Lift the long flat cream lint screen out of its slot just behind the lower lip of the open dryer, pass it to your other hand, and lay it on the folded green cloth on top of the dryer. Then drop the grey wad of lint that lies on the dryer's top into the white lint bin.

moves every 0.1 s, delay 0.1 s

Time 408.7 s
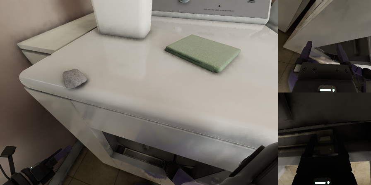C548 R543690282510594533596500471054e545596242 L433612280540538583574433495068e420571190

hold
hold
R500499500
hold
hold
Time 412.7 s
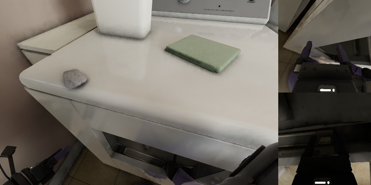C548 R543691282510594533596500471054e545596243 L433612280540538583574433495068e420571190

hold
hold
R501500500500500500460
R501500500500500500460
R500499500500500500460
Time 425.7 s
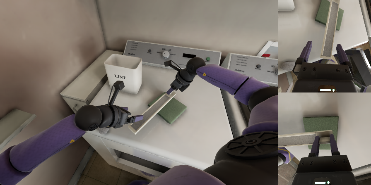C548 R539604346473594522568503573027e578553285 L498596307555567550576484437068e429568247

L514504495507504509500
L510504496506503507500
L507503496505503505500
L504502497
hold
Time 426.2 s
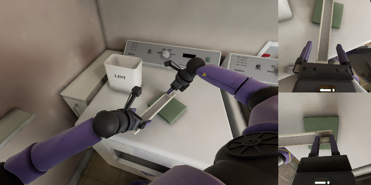C548 R539604346473594522568503573027e578553286 L503598306550568553573500432068e433569249

hold
hold
hold
hold
R499499496 L498499497
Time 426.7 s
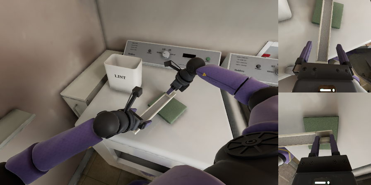C548 R539604346473594522568503573027e578553286 L503598306550568553573500432068e433569249

hold
L499500497
hold
hold
L500506499500500501500
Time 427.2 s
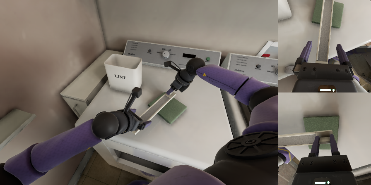C548 R539605346473594522568503573027e578553285 L503598306550568553573499432068e433569249

L501513500
L501516501
L501516500
L501513500501500501500
L500510500
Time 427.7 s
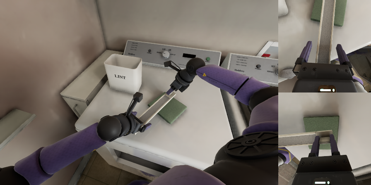C548 R539605346473594522568503573027e578553285 L504607307549569554573501432068e435573248

L500505499
hold
hold
L500499498500500500460
L500499498500500500460
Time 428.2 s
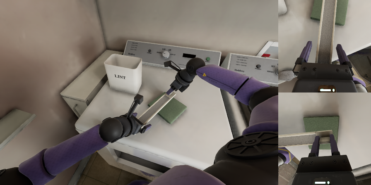C548 R539605346473594522568503573027e578553285 L504608307549569554573501432067e436573248

L499499498500500500460
L499499498500500500460
L499499498500500500460
R500499497500499499500 L500499498500500500490
L500499498500500500490
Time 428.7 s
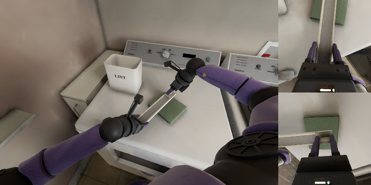C548 R539605346473594522568503573027e578553285 L504608307549569553573501432041e436573248

L499499498500500500490
hold
hold
hold
hold
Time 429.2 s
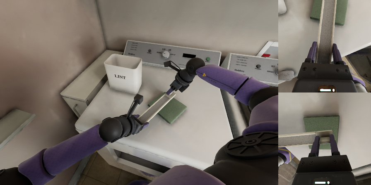C548 R539605345473594522568503573027e578553285 L504608307549569553573501432041e435573248

R500499498500499500531
hold
hold
L500499498
hold
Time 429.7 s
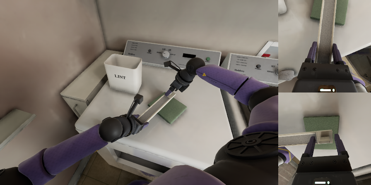C548 R539605346473594521568503573058e578553286 L504608307549569553573501432041e435573248

hold
R500495498
R500490498
R499483498
R498476499500501499500
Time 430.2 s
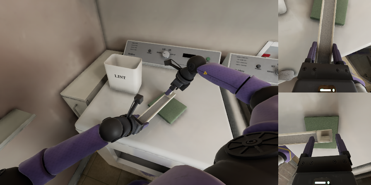C548 R539601346473594521568503573058e578552286 L504608307549569553573501432041e436573248

R495475503499501498500 L503500501
R490480510497502496500 L508502505
R487485513496503495500 L514504510501498500500
R487489512496502496500 L519506514
R491494507497501497500 L524507515501498499500
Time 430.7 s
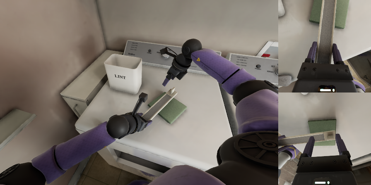C548 R534591351480597516571503571058e569554294 L510610312548569554574501433041e443574251

R497497502 L527507517501497499500
R500498498 L526509517501497499500
L522511514501498499500
L516513509501498500500
L508515505
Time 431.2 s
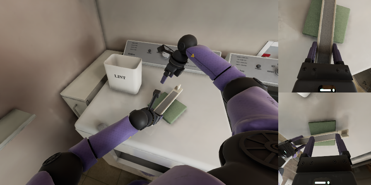C548 R533590352481597516571502570058e566554295 L523617321546569557577501437041e461574255

L503514502
L501510500
L501506498
hold
hold
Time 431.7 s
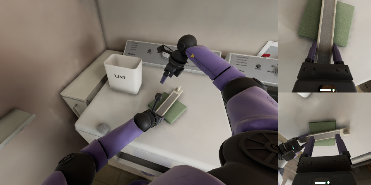C548 R533590352481597516571502570058e567554295 L524622323546567558578501437041e465575255

L499500497
hold
R499499498500501500510 L499500497499500501527
hold
hold
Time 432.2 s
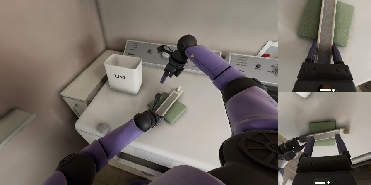C548 R533590353482597516572502570068e566554295 L524623323546567558578501437048e465575255

hold
hold
hold
R500499497 L498495496
L496490495
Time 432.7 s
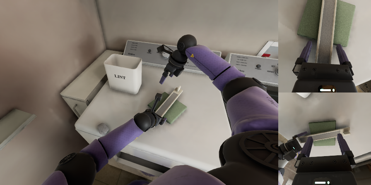C548 R533590352482597516572502570068e566554295 L524622322545568557578501437068e465575255

R496500496 L494484494
R490501492500501499500 L491479492
R483502488499502499500 L485479488e476495502
R478504485498502499500 L476483483499501500500e469496498
R472505482498503498500 L468490479498501501500e465499492
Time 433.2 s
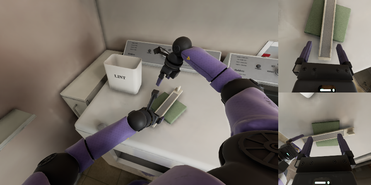C548 R526592348483598514573503568068e565556295 L516613318546569557578501437068e452575254

R467506479498503498500 L462495475498500502500
R463507476498504498500 L459498473498500502500
R460508474497504498500 L458499472498501501500
R458509474497504498500 L458499472498501501500
R457509474497505497500 L458499473497500502500
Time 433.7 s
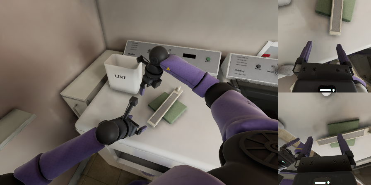C548 R505597336489599511578502562068e555562298 L494611304544572554577501436068e430574242

R457509473497505497500 L458499473497500502500e466485475
R457509473497504498500 L458499472498501502500e467482473
R458508474497504498500 L458499472498501502500e470481470
R458508474497505498500 L458499473497500501500
R460510474497505498500e462500499 L459499474497500501500
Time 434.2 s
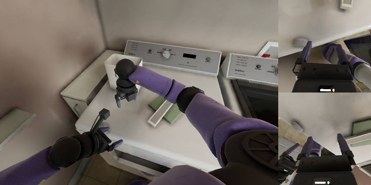C548 R482602322495600506584501554068e535567299 L471610289542576550577500436068e413564226

R464512477497504498500 L462499475498500502500
R468513480498503498500 L466499477498500502500
R473513482498503499500 L469499480
R477512485498503500500 L473499482499500501500
R481511487499502500500 L478500485498500501500
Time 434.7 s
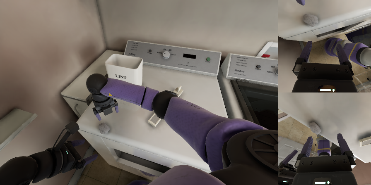C548 R464610312499600501587500549068e519568296 L453610278540578548577500436068e407554209

R485510489499502499500 L482500487
R488508492 L485499489499501501500
R493504494500501500500 L490499493
L497499497
hold
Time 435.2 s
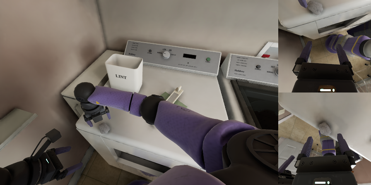C548 R458613309501600500589499546068e512568293 L445610273540579546576500435068e406550204

hold
hold
L502500499
hold
R503499500
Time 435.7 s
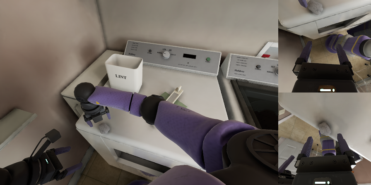C548 R458613309500600500589499547068e512568293 L445610273540579546576500435068e406550203

hold
hold
hold
R503506499500499500490
R503514498
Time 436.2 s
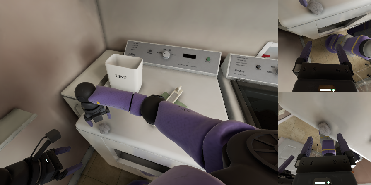C548 R458615309500600500588499547068e513569293 L445610273540579546576500435068e406550203

R503519497499498501500
R503521497499497501500
R503520498500498500500
R503517498501498500500
R503513498
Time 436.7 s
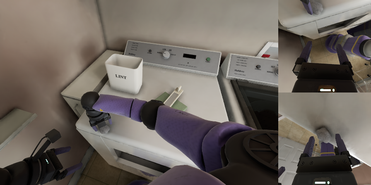C548 R459626308500600500586500551058e512572290 L445610273540579546576500435068e406550203

R503509498500499501500
R502504498
hold
hold
R502502499499500500497
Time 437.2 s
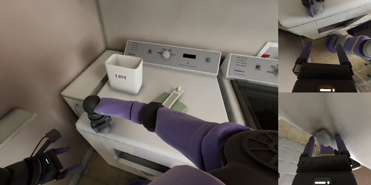C548 R459628308500600500586500551058e512572290 L445610273540579546576500435068e406550204

hold
hold
R502502499500500500497
hold
R502502499500500500497
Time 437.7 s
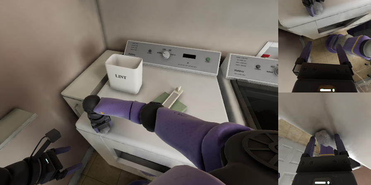C548 R459628308500600500586500552053e512572290 L445610274540579546576500435068e406550204

hold
R502502499499500500497
hold
R502502499500500500497
hold
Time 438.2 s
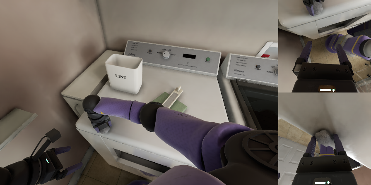C548 R459628308500600500586500552046e512572290 L445610274540579546576500435068e406550204

R502502499500500500497
hold
R503502499500500500497
R503498500
R503491501500500501497
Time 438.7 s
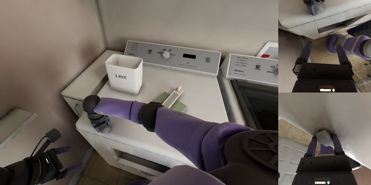C548 R459628308500600500586500552043e512572290 L445610273540579546576500435068e406550204

R503482503501500502497
R504474506503500501497
R505468512504501502497
R506465519506501503497
R508463526509501504497
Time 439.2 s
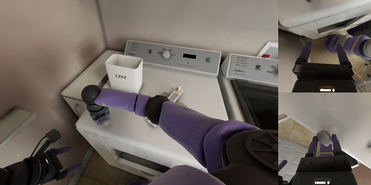C548 R461613314496600507586500551038e517568295 L445610273540579546576500435068e406550204

R509464530510502505497
R510464532511502506497e510488510
R510464534512502506497
R511464535512502506497
R511464537512502506497
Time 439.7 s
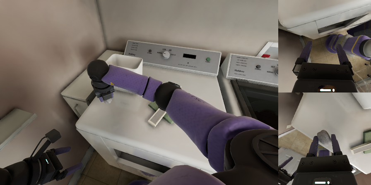C548 R465593333486595528588499547035e524561301 L445610273540579546576500435068e406550203

R511464538512502506497
R512464539512502506497
R513465540512502506497
R513468541513503506497
R513474542513503507497
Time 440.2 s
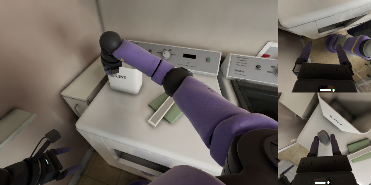C548 R471574355478584549590499543031e529551305 L445610273540579546576500435068e406550203

R512482541513502507497
R512491538512502506500
R512498535511502505497
R510503530510501504500
R508505524509501504497
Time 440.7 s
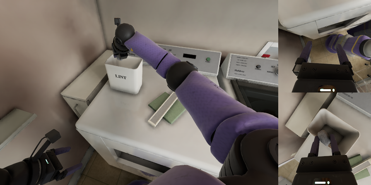C548 R476569377471569566592499540029e530549306 L445610273540579546576500435068e406550203

R507505518507501504500
R506504514505501503497
R504503509503501501500
R502501502502501501497
hold
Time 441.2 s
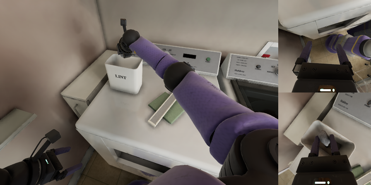C548 R478571384470562572592500539027e528550306 L445610273540579546576500435068e406550203

R502499497500500500500
R501499497500500500497
R501500497500500500500
hold
R501500496500500500497
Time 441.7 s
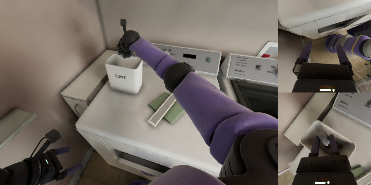C548 R478571384470562572592500539027e528550306 L445610273540579546576500435068e406550203

hold
hold
hold
R502499497500500500540
R502499497500500500540
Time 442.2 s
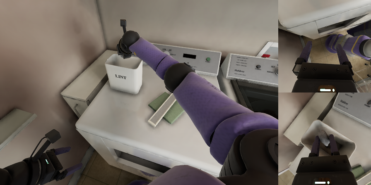C548 R478572384470562572592500538026e529550306 L445610273540579546576500435068e406550203

R501499498500500500540
R501499498500500500532
hold
hold
R502498497
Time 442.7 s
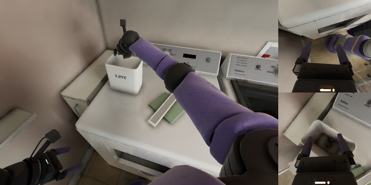C548 R478572384470562572592500538068e528550306 L445610273540579546576500435068e406550203

R503494494
R505489490
R507484488
R507482487
R506482487
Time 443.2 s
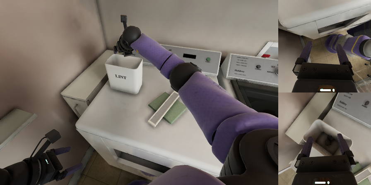C548 R480565379470562573592500538068e534550306 L445610273540579546576500435068e406550203

R505484488
R504487490
R504490493
R503495496
hold
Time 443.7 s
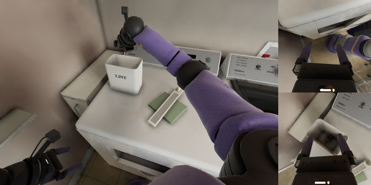C548 R482559375470562572592500538068e537548306 L445610273540579546576500435068e406550203

hold
hold
hold
R501498499
R501498500
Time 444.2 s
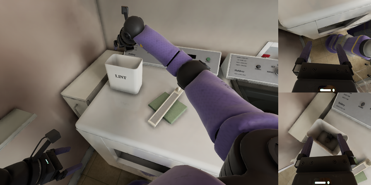C548 R482559376470562572592500538068e537548306 L445610273540579546576500435068e406550203

hold
hold
hold
hold
hold
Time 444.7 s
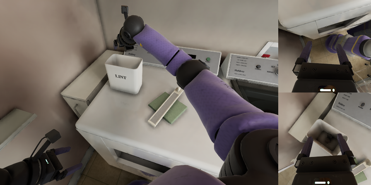C548 R482559376470562572592500538068e537548306 L445610273540579546576500435068e406550203

hold
hold
hold
hold
hold
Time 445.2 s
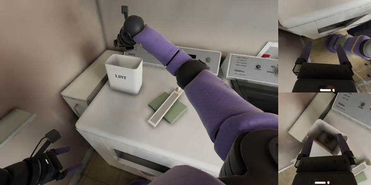C548 R482559376470562572592500538068e537548306 L445610273540579546576500435068e406550203

hold
hold
hold
hold
hold
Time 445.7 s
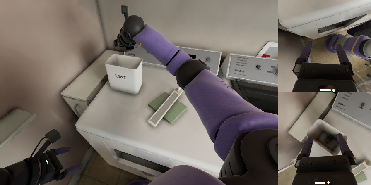C548 R482559376470562572592500538068e537548306 L445610273540579546576500435068e406550203

done
